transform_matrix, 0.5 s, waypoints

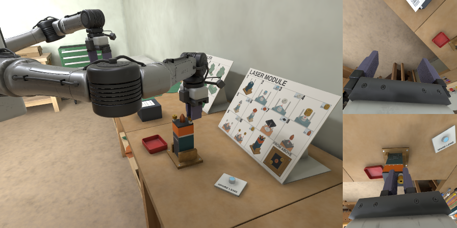R 454 -566 180, 0 0 -100, -36 -93 0, 17. L 441 -80 330, 0 0 -100, 0 -100 0, 94. Base. Camera -128 -963 495, 69 60 -40, 63 -77 -6
right matrix: 0.931 -0.365 -0.004 0.454 -0.365 -0.931 -0.001 -0.566 -0.004 0.002 -1.000 0.180; gripper: 0.017
left matrix: 1.000 0.000 0.000 0.441 0.000 -1.000 0.000 -0.080 0.000 0.000 -1.000 0.330; gripper: 0.094
base: 0.000 0.000 0.000

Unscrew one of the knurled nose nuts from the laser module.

right matrix: 0.630 -0.777 0.003 0.449 -0.777 -0.630 0.001 -0.571 0.002 -0.003 -1.000 0.180; gripper: 0.032
